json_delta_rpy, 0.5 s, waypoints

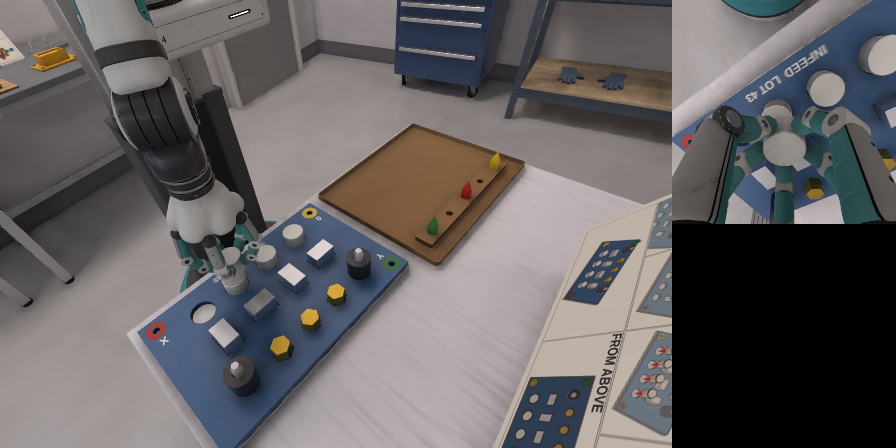R 483 -207 94, 0 1 -100, 100 4 0, 33, tips 0 -24 146, 24 -7 146, 15 20 146, -15 20 146, -23 -7 146. Camera 874 -326 513, -51 48 -71, 74 67 -8

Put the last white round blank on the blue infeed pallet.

{"arm": {"position": {"x": -6.3, "y": -76.9, "z": -31.3}, "rotation": {"roll": -0.4, "pitch": 0.1, "yaw": -0.1}, "grip": 0.12, "thumb": {"thumb_x": 0.0, "thumb_y": 23.3, "thumb_z": -13.4}, "index": {"index_x": -30.4, "index_y": 9.4, "index_z": -20.4}, "middle": {"middle_x": -19.4, "middle_y": -27.4, "middle_z": -21.4}, "ring": {"ring_x": 19.9, "ring_y": -27.4, "ring_z": -21.4}, "little": {"little_x": 31.3, "little_y": 11.0, "little_z": -21.4}}}
